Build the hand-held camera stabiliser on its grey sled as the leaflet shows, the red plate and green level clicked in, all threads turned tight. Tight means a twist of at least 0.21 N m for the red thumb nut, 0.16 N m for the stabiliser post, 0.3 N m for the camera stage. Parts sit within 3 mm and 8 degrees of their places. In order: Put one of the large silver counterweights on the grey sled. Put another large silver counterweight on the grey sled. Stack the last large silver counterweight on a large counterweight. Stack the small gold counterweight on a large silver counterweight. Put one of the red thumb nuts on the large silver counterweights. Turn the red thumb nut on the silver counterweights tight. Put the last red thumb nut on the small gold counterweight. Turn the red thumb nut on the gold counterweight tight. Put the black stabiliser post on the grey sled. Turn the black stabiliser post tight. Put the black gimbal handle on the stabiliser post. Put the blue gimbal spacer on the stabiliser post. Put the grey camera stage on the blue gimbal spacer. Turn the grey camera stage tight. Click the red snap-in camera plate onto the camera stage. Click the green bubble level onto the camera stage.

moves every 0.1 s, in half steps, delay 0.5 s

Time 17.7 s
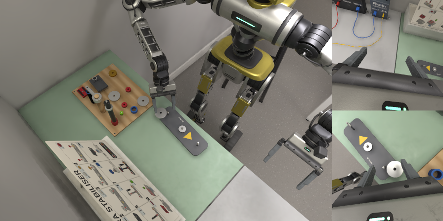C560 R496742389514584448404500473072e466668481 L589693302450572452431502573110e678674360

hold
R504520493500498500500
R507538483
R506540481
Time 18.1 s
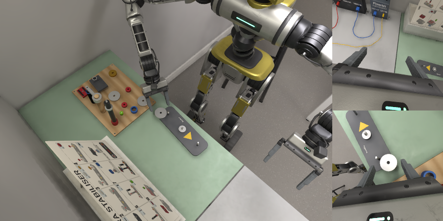C560 R492743392522584451408500460072e465665483 L589693302450572452431501573110e678674360

R504528484
R504514493
hold
R500500500
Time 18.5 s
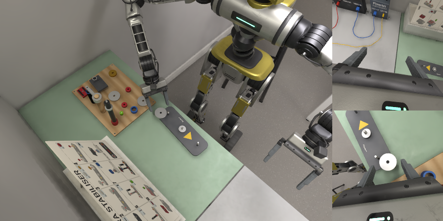C560 R492746392522584451409500459072e466667480 L589693302450572452431502573110e678674360

hold
R498500499502500501474
hold
R500500500
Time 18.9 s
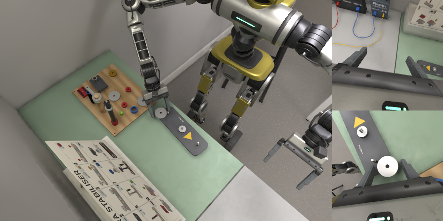C560 R493751389522584451409500459072e466669477 L589693302450572452431502573110e678674360

hold
hold
hold
R500478500
R500454500
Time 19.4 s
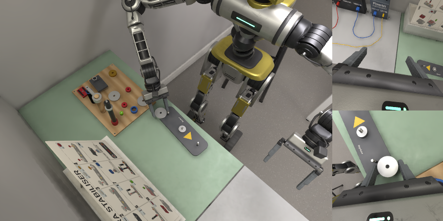C560 R493751389522585451409500459057e466669477 L589693302450572452431502573110e678674360

R503440495
R513440489498502499500
R533448475498508499500
R553460459500514500500e499500458
R575472442500518500500e505516427
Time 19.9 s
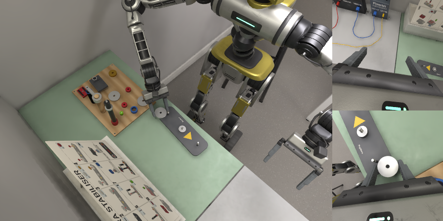C560 R493748389522585452409500459057e465667478 L589693302450572452431502573110e678674360

R591484430500518500500e514530407
R597492427500520500500e526540395
R595494427500520500500e537542395
R583504435498520499500e545542406
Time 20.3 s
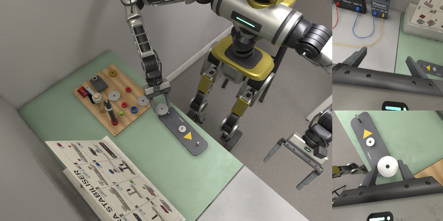C560 R498737385520584450407500463057e465665475 L589693302450572452431502573110e678674360

R570512446498518499500e547538423
R549520463e537528447
R529520477
R513518489
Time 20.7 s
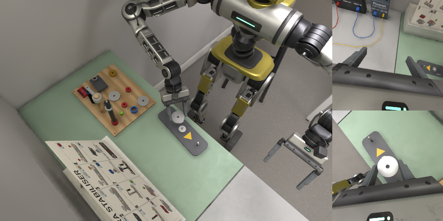C560 R517734370513585448403500476057e470673453 L589694302450572452431502573110e678674360

R506512494
R503506499
R500502500
R500500500500502500500
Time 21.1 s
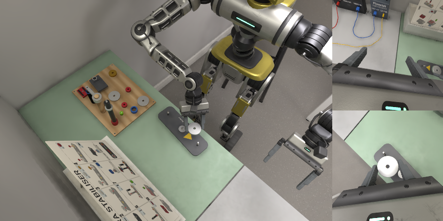C560 R531737360508585447401500486057e478679440 L589693302450572452431502573110e678674360

hold
hold
hold
hold
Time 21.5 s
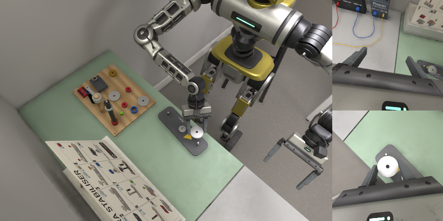C560 R532739358508584447401500485057e479680440 L589693302450572452431502573110e678674360

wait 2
R502504480
R507510460
R508510458
R505506468
R503504479
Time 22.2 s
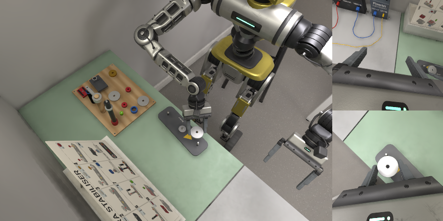C560 R532739358507584447401500486057e479681439 L589693302450572452431502573110e678674360

R503502488
R501500494
R501500498
R500508500
